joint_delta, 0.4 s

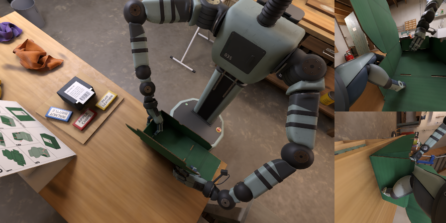R joints 93 45 47 106 0 4 -149, 501 -114 26, 59 6 -81, -14 99 -2, 33, tips 11 22 104, 18 65 105, 4 71 106, -10 65 102. L joints 65 38 78 56 4 -55 -80, 534 124 26, -32 -67 -67, -65 67 -36, 71, tips 17 -2 105, 17 -81 106, 3 -89 105, -11 -90 102. Torso joints 766. Base. Camera 726 71 805, -40 -22 -89, -65 75 11

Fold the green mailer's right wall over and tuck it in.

R504504504486508458532498t500499500i500501500m500501501r500501500 L493493499486495493494505t488506497i500503500m500500500r500500500 B500500500
